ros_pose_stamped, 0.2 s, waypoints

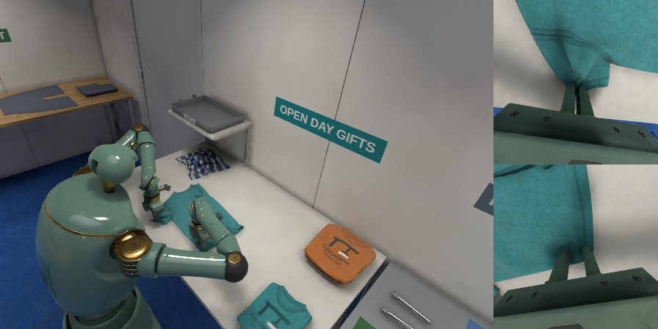R 413 -175 16, 0 0 -100, -1 -100 0, 26. L 331 85 15, 2 0 -100, -3 -100 0, 5. Base. Camera -7 -887 997, 56 61 -56, 76 -65 5
right_pose: {position: {x: 0.4128, y: -0.1751, z: 0.0158}, orientation: {x: 1.000, y: -0.005, z: 0.002, w: 0.001}}
right_gripper: {position: 0.0257}
left_pose: {position: {x: 0.3313, y: 0.0855, z: 0.0147}, orientation: {x: -1.000, y: 0.017, z: -0.009, w: 0.000}}
left_gripper: {position: 0.0054}
base: {forward: 0.0000, left: 0.0000, turn_left: 0.000}

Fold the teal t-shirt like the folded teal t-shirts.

right_pose: {position: {x: 0.4129, y: -0.1705, z: 0.0137}, orientation: {x: 1.000, y: -0.005, z: 0.006, w: -0.002}}
right_gripper: {position: 0.0183}
left_pose: {position: {x: 0.3315, y: 0.0855, z: 0.0122}, orientation: {x: -1.000, y: 0.017, z: -0.008, w: -0.001}}
left_gripper: {position: 0.0067}
base: {forward: 0.0000, left: 0.0001, turn_left: 0.000}
